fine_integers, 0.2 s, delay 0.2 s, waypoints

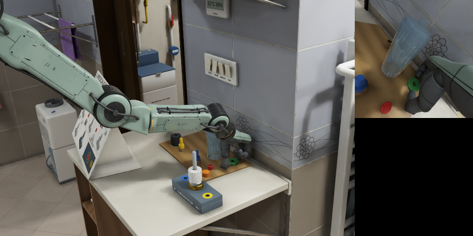R 779 8 6, 1 0 -100, 94 34 0, 29, tips 22 23 129, 22 89 130, 8 53 90, -13 48 80. Base. Camera 6 -1056 753, 43 81 -39, 87 -49 -7
77867,757,589,17975,25713,46,2874,2170,2308,12877,2222,8930,12989,755,5253,8951,-1300,4821,7970,0,0,0

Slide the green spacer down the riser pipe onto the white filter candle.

77835,729,460,17941,25738,5,2163,2221,2816,12879,2271,8319,13056,756,5252,8941,-1294,4811,7908,79,0,-1
